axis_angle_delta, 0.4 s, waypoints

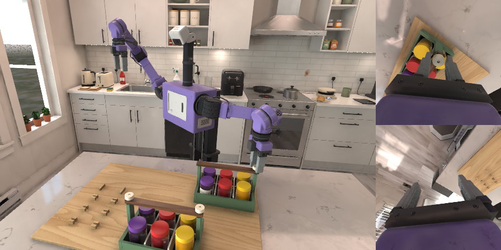R 386 -174 1402, 0 0 -100, 0 100 0, 94. L 175 625 1094, 0 0 -100, 43 90 0, 37. Base. Camera 867 1063 1564, -57 -74 -36, -79 61 2

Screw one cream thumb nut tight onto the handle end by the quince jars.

right position: 0.0 0.0 0.0
left position: -0.1 0.0 0.0; rotation: -0.01 0.04 -1.00 10.1; gripper: 1.7
base: 0.0 0.0 0.0
